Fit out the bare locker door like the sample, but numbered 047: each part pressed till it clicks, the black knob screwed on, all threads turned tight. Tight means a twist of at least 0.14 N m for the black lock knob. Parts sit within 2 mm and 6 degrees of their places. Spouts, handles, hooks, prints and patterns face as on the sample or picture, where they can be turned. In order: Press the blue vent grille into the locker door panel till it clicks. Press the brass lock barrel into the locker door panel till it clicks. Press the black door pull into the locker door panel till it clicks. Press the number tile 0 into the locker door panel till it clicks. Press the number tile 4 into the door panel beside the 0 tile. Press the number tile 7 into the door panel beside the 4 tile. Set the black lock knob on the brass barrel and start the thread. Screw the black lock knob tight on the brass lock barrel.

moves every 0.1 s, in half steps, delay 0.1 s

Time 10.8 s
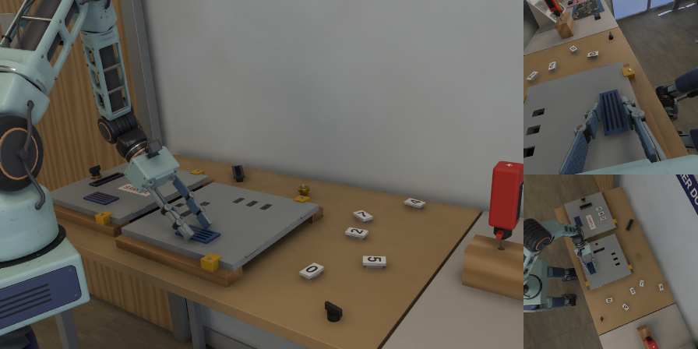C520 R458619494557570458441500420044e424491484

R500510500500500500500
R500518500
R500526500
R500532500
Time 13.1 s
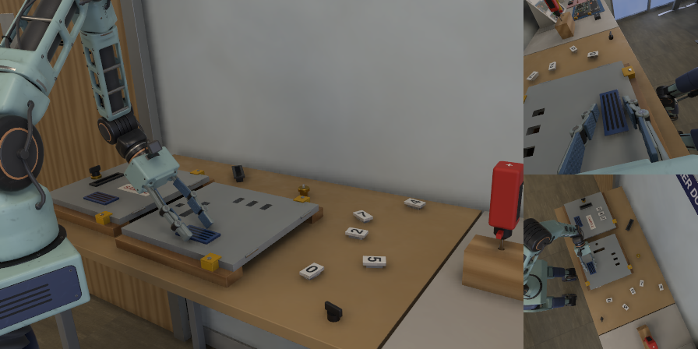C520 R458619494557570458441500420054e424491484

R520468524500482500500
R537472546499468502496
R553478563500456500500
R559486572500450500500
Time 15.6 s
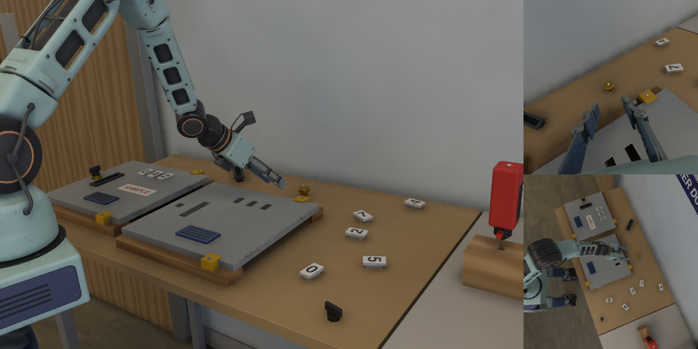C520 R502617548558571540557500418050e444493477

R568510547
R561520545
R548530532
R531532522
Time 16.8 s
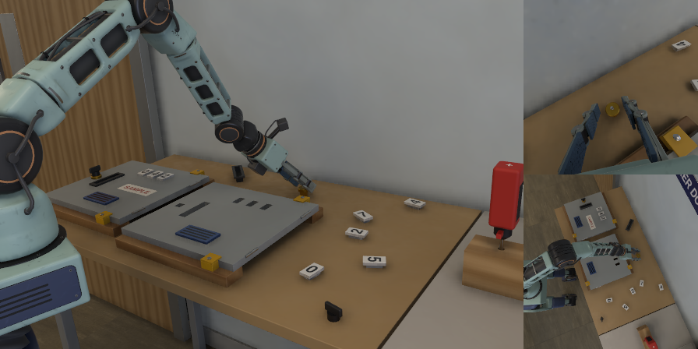C520 R519626559557571540557500418049e449507484

hold
hold
hold
hold
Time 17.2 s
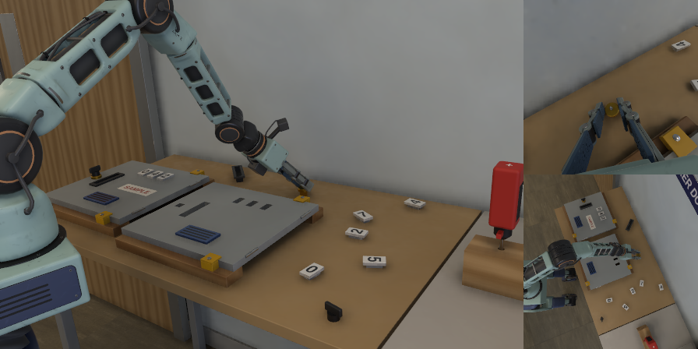C520 R519626559557571540557500418030e449507484

hold
R497484501
R489468498500496500500
R469452490500484500500
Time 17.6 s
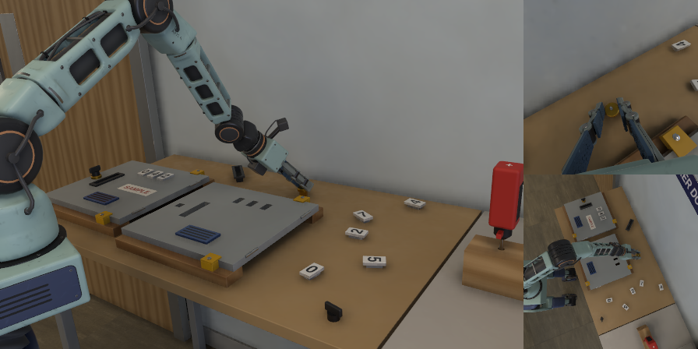C520 R518625559557572540557500418029e448506484

R439450481500470500500
R415456478500460500500
R397468476500454500500
R393478476500450500500e558472399
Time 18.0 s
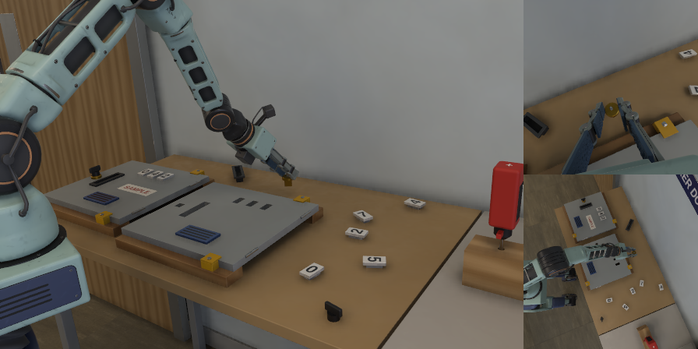C520 R503615555546571552575500434029e453492467

R391480475500448500500e569490392
R390482472502446501500e570502395
R392488473501448503500e562512407
R391494475501448503500e556524417
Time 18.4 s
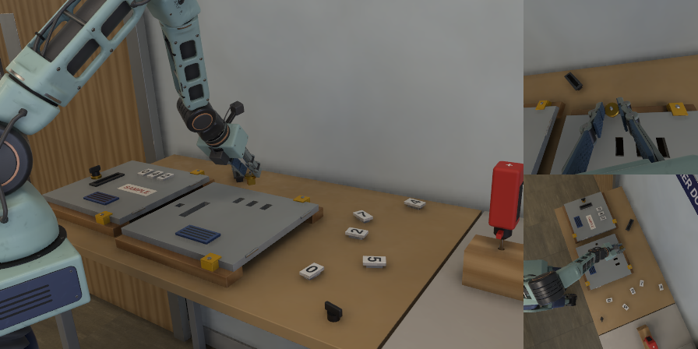C520 R482611550527571565593500462029e463490451

R389494474500448500500e550528427
R394496474500450500500e543532437
R406498477501454503500e534528453
R420502481501462503500e526526469
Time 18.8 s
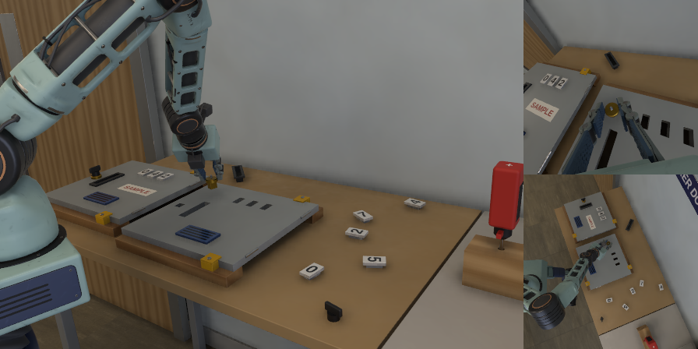C520 R456609543498572570600500503029e474496434

R437504484502470501500e520522482
R455506489500478500500e512516491
R474508493499488502500
R485510498499494502500
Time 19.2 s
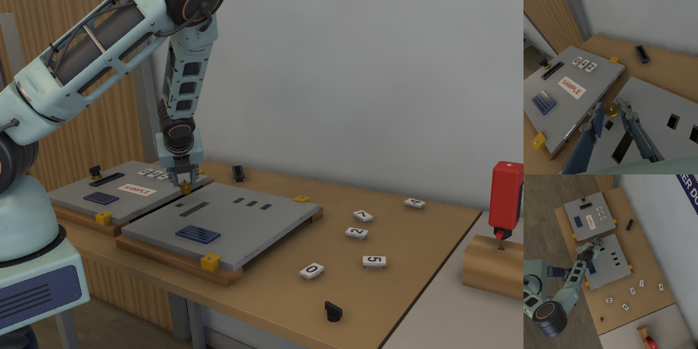C520 R445610540485571569598500521029e477499432

R496512500
R500510500e511516497
hold
hold
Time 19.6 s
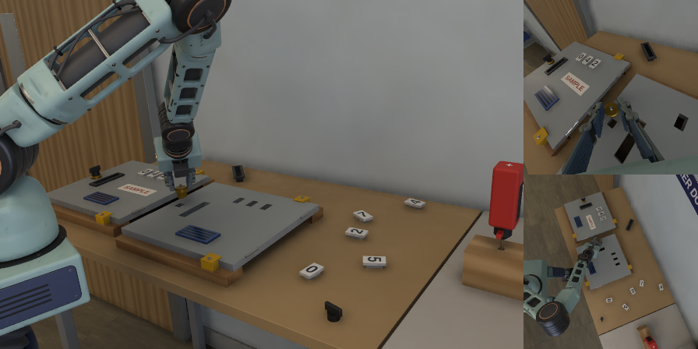C520 R443612540482571568597501524029e479503432

hold
hold
R499502490
R495504481
R493504477e514518473
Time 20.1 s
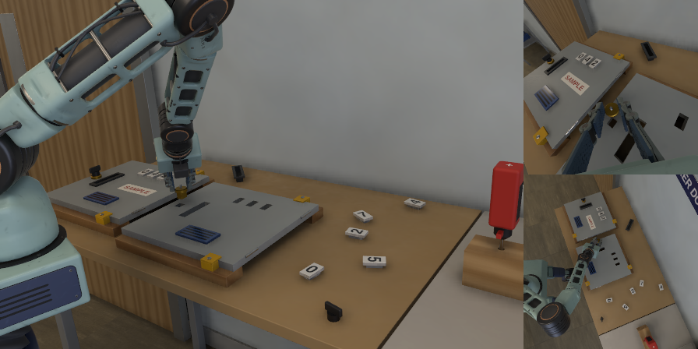C520 R443613539482571568597501524029e480503430

R495506481e516520474
R497506486e511516483
R498506492e509514489
R499510497e510516495
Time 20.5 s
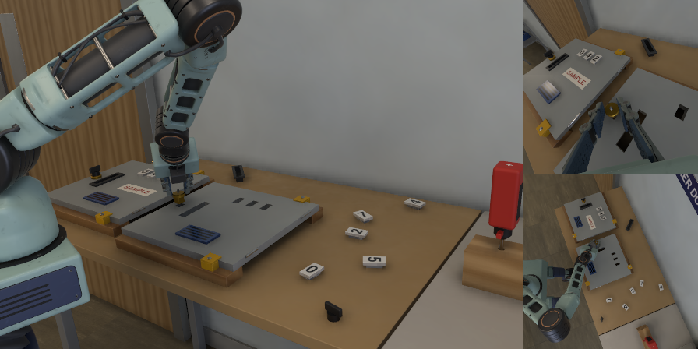C520 R442614535482571568597501524029e482506426

R501514498e511522497
R501516498e511524497
R500516500
hold
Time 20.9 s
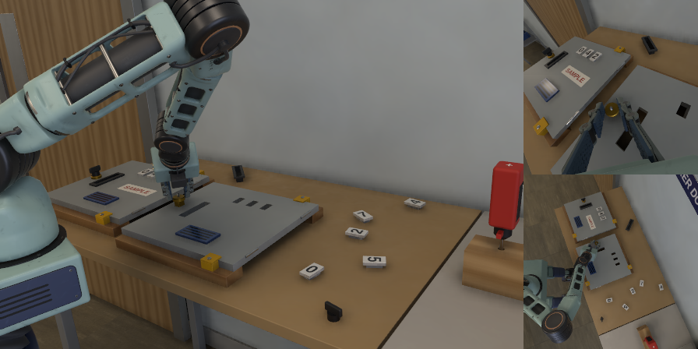C520 R442616535482571568597501524029e485511426

hold
hold
R500512500
R500520500
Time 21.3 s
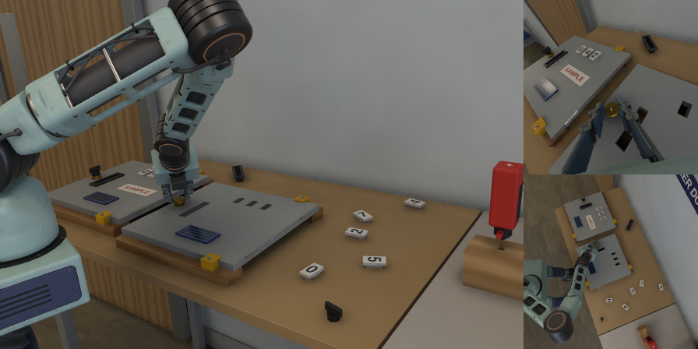C520 R442618535482571568597501524029e485513426

R500524500e517538496
R501526498e516540493
R500530500
R501530498
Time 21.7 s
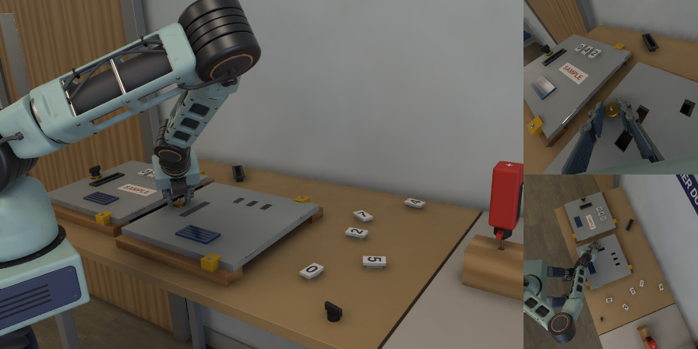C520 R442619535482570569597501524029e488518424

R501532498
hold
hold
R500520500
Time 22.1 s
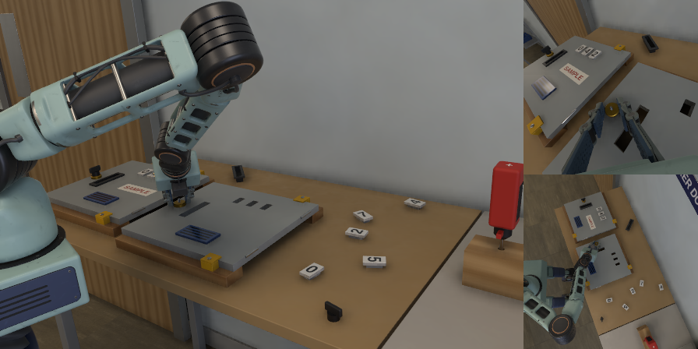C520 R442619535482569570597501524029e489521423

R500510500
R500502500
R500498500
R498496499
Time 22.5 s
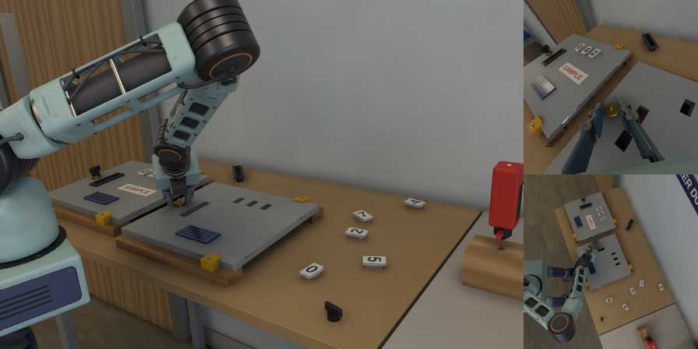C520 R442619535482571568597501524029e488518424

hold
hold
R501498498500500500510
R501500498
hold
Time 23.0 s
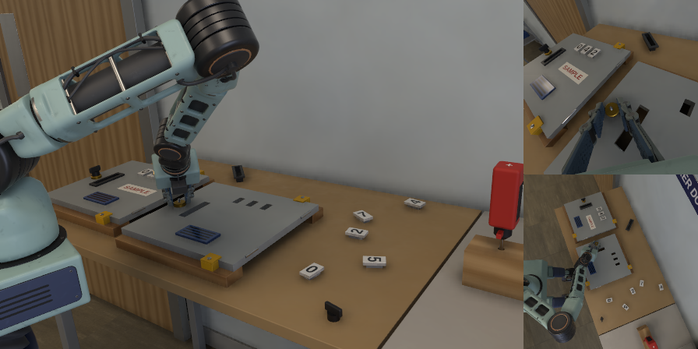C520 R442619535483571568597501524029e487517425

hold
hold
hold
hold
R501486503
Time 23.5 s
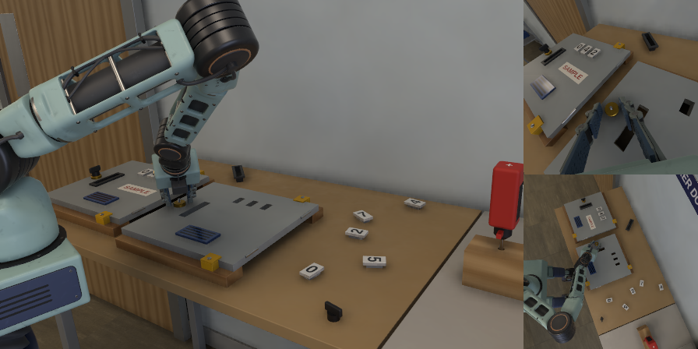C520 R442619535483571568597501524039e487517424

R504470512
R518466539500502500500
R536474571500504500512
R548482598500504500500
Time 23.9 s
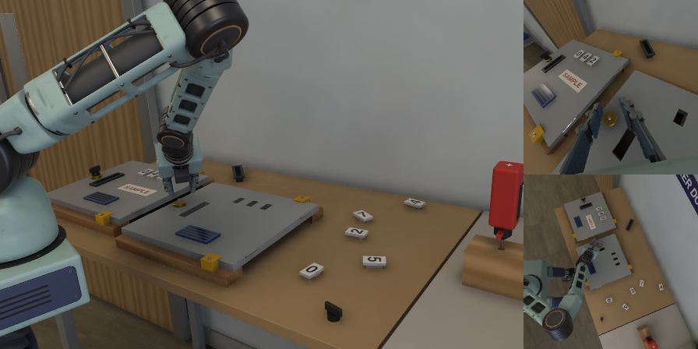C520 R445614541483571568597501523039e484510428

R555488609500506500500
R558494616500506500500
R558500616500506500500
R557504613501506498500
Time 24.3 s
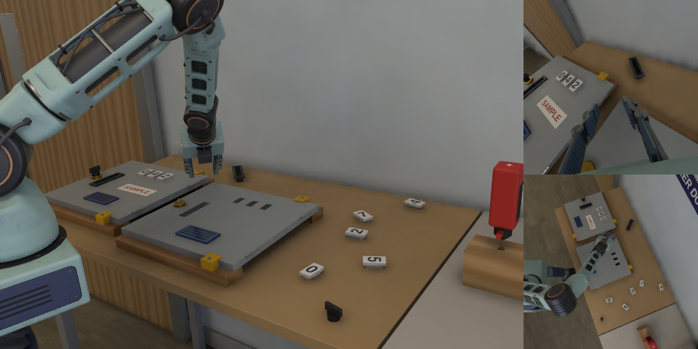C520 R457612565485571568598502520051e474503449

R556506610501506498500
R553512604501508498500
R549514599
R540518579501506498500
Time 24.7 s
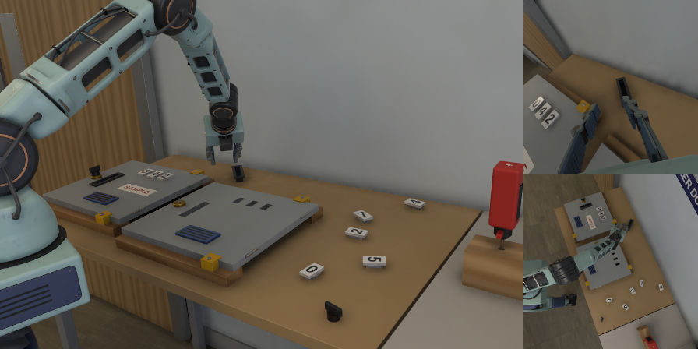C520 R469614590488571569599501516051e458508477

R533518560
R524522538
R515522521
R507514507
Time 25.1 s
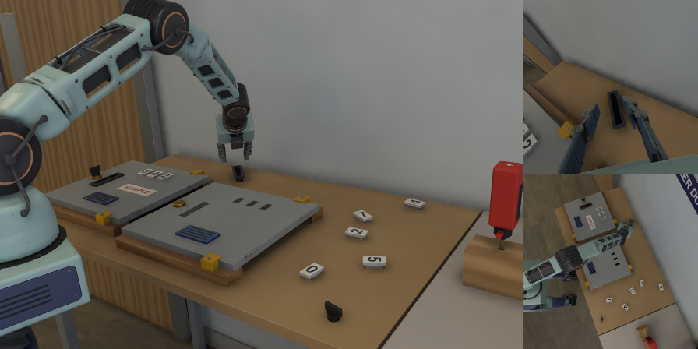C520 R474618600489571569599501514051e455516485

R502506501500502500500
hold
hold
hold
hold
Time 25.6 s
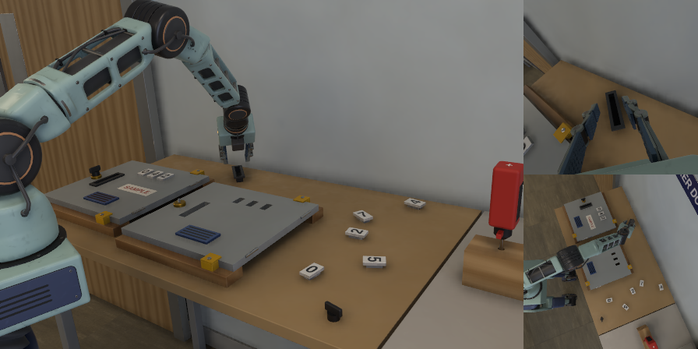C520 R475619600490571570599501513051e455517485

R499508509
R498520518
R498534518
R502538513
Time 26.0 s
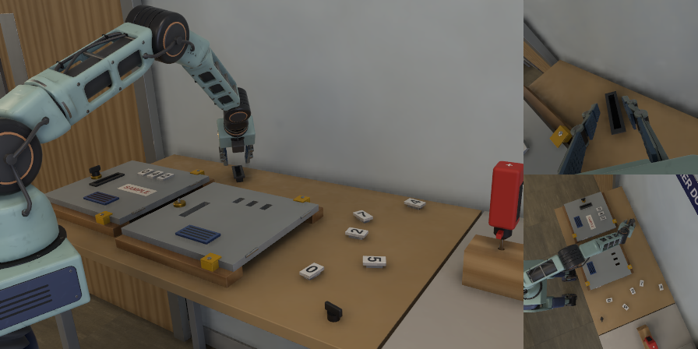C520 R474621603490571569599501513051e454519487

R500530507
R500520504
R500508500
R500502500
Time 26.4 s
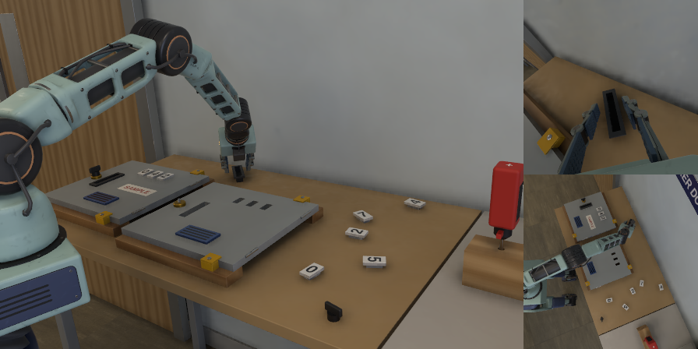C520 R474627604490571570599501513051e455525489

hold
R500500500500500500470
hold
R500502500
